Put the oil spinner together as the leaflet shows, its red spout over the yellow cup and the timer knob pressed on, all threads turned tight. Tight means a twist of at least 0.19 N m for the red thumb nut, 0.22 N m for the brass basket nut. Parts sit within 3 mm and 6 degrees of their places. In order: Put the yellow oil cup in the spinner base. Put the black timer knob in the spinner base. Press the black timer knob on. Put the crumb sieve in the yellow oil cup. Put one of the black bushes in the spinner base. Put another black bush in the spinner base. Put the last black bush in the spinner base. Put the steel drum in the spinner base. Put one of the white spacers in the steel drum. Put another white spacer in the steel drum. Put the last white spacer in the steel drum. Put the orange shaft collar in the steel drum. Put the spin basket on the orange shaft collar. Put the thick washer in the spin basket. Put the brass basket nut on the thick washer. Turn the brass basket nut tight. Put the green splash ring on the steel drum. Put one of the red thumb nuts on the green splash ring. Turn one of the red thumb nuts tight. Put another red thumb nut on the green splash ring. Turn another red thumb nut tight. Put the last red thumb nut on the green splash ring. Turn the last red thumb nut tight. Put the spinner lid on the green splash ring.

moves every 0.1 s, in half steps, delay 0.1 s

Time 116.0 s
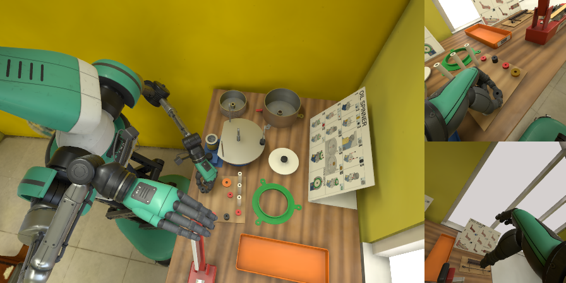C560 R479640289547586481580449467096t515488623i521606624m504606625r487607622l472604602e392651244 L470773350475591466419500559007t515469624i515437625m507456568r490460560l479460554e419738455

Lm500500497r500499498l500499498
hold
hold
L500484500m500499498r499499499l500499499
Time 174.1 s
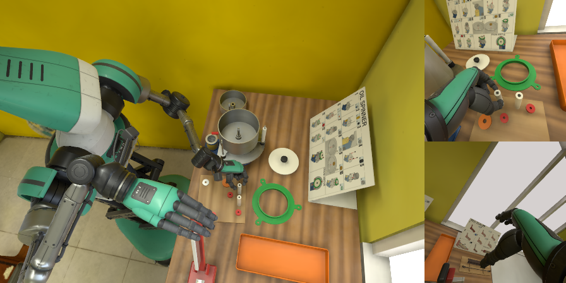C560 R479640289547586481580449467096t515488623i521606624m504606625r487607622l472604602e392651244 L509759347517590461409499460013t515473625i515433626m506457574r490460566l478461559e443734434

Lt500494500i501506500
Lt500495500i501506500
Lt500495500i501506500
Lt500498499i500503499
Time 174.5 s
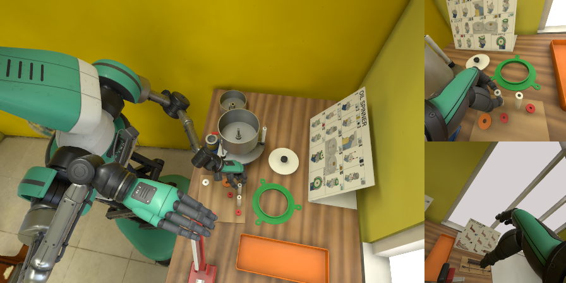C560 R479640289547586481580449467096t515488623i521606624m504606625r487607622l472604602e392651244 L508759347517590461409499460004t515467625i516440626m506456574r490460566l478461559e443734434

Lt500494497i500506497m500500499r500500499l501500499
Lt500489496i501510496m500500497r500500497l501500497
L500494500t501487496i502511496
L500486500m500500497r500500497l501500497
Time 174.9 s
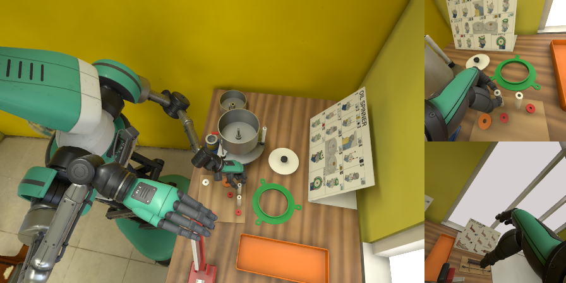C560 R479640289547586481580449467096t515488623i521606624m504606625r487607622l472604602e392651244 L508759347517590461409499460003t515466624i516441625m506456572r490460564l479461558e443734434

L500474500m500500497r500500497
L500466500t501489497m500500497l500500498
L500464500500500498500m500500497r500500497l500500498e513490499
L500468500
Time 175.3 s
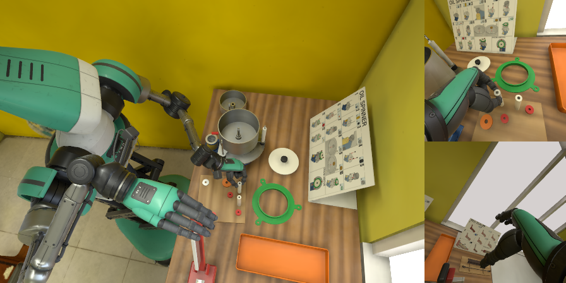C560 R479640289547586481580449467096t515488623i521606624m504606625r487607622l472604602e392651244 L508754347517590461409499460002t515466624i516441625m506456569r490460561l479461555e444734433

L500478500m500500497r500499497l500499498
hold
Lm500500497l500499498
hold
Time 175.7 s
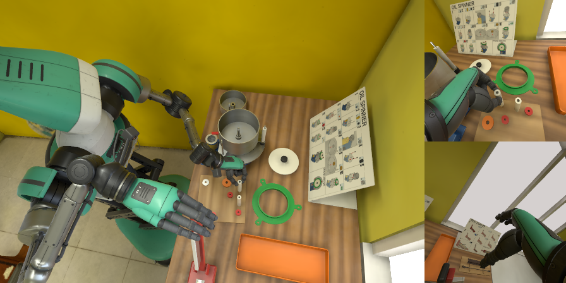C560 R479640289547586481580449467096t515488623i521606624m504606625r487607622l472604602e392651244 L508750347517590461408500460002t515466624i516441625m507456565r490459557l478459552e446732433

Lm500499498r500499499l500499499
L500496502
L500484502
L499466504500502500500t502489497m500500499r499499499
L500438506500506500500
L499416512500508500500e526476505
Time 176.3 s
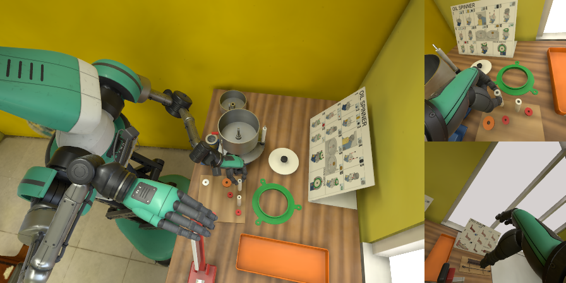C560 R479640289547586481580449467096t515488623i521606624m504606625r487607622l472604602e392651244 L508747348517590461408500460003t515466624i516441625m507455563r490458556l478458551e447732433

L499400520500510500500e531470508
L499396529500510502500e531468510
L498398539500510502500e525468515
L498402547500510500500e522468520
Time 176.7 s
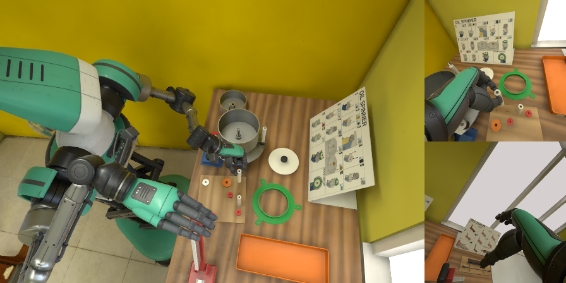C560 R479640289547586481580449467096t515488623i521606624m504606625r487607622l472604602e392651244 L508728351514590460406500466003t516466624i516441625m507455563r490457556l478458551e452727434

L497408559500510500500e517468529
L497416569502510500500
L496424580500510500500
L496436588500510500500
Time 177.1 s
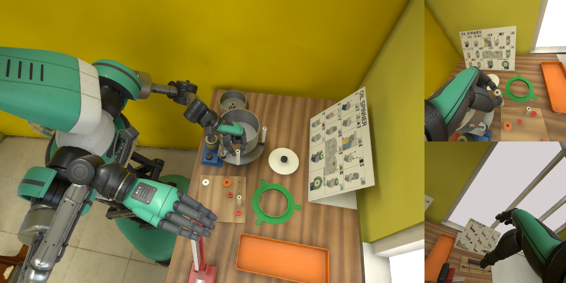C560 R479640289547586481580449467096t515488623i521606624m504606625r487607622l472604602e392651244 L507710363512590459404500473003t516466624i516441625m507455563r490457556l478458551e456720440

L494446596500510502500e486460585
L495456600501510502500e476440611
L494464604500510500500e457448611
L494474606500510500500
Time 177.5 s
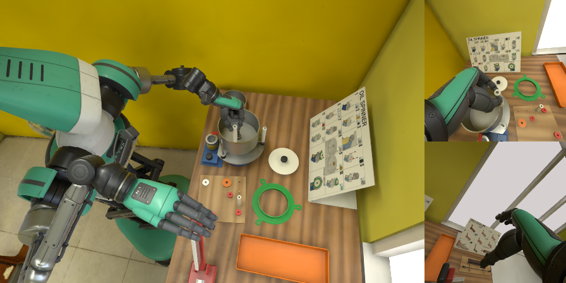C560 R479640288547586481580449467096t515488623i521606624m504606625r487607622l472604602e392651244 L505698382508590458402500480003t516466624i516441625m507455563r490457556l478458551e452712456

L493484608500510500500
L495490608500510502500
L495500610500510502500e425514545
L495510608500510500500e432532522
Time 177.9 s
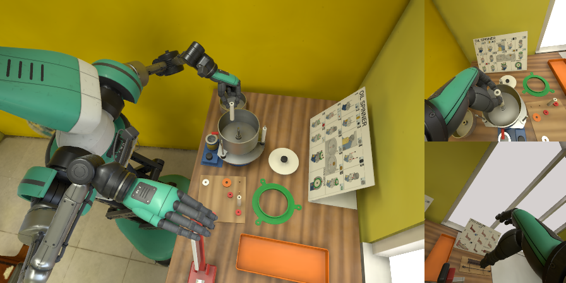C560 R479640289547586481580449467096t515488623i521606624m504606625r487607622l472604602e392651244 L503695403506590457401500487003t516466624i516441625m507455563r490457556l478458551e439709473

L496522598502508500500
L496534581502506500500
L498532555502504500500
L498528531
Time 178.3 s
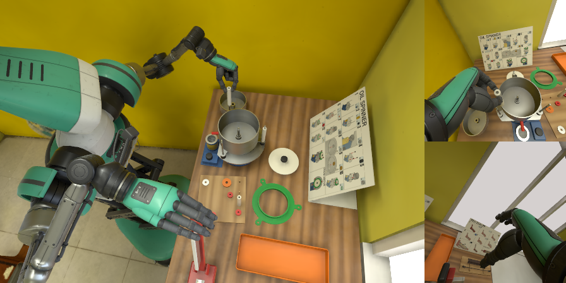C560 R479640289547586481580449467096t515488623i521606624m504606625r487607622l472604602e392651244 L502698423503590456400500493003t516466624i516441625m507455563r490457556l478458551e426716475

L499514510
L500506502
hold
L500500500
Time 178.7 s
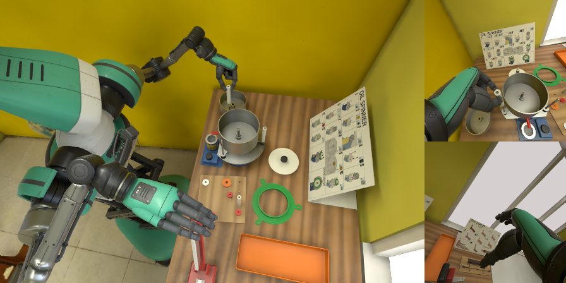C560 R479640289547586481580449467096t515488623i521606624m504606625r487607622l472604602e392651244 L501702427503590457400500494003t516466624i516441625m507455563r490457556l478458551e423720474

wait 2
L500500500
L502504500
L502508500
L502510500
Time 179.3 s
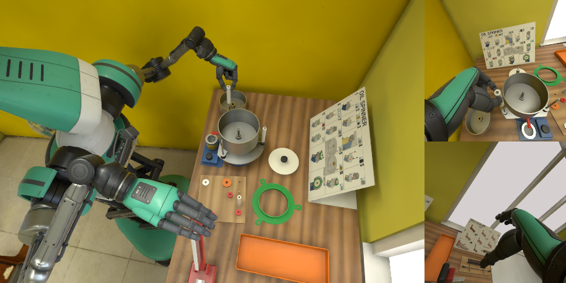C560 R479640289547586481580449467096t515488623i521606624m504606625r487607622l472604602e392651244 L502702427503590457400500493003t516466624i516441625m507455563r490457556l478458551e423720474

L500510500
L500510500
L500512500
L500512500
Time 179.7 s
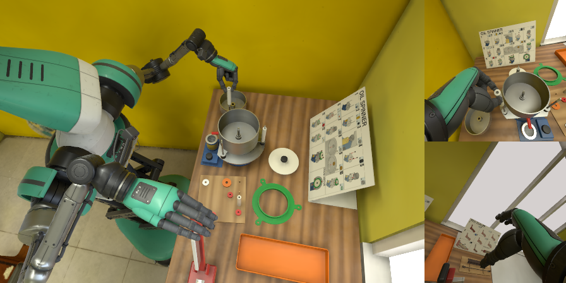C560 R479640289547586481580449467096t515488623i521606624m504606625r487607622l472604602e392651244 L502705427503590457400500493003t516466624i516441625m507455563r490457556l478458551e421721473

L500510498
L500510498
L500510500
L498510500
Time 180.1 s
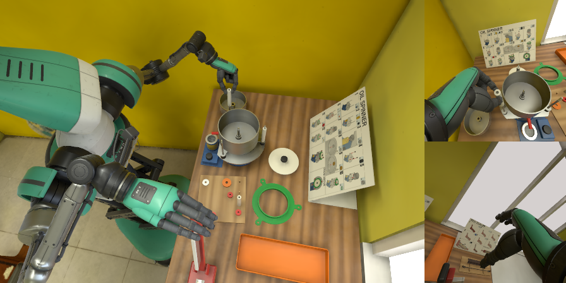C560 R479640289547586481580449467096t515488623i521606624m504606625r487607622l472604602e392651244 L502707427503590457400500493003t516466624i516441625m507455563r490457556l478458551e420722473

L498510500
L500510500
hold
L500504500t500489496
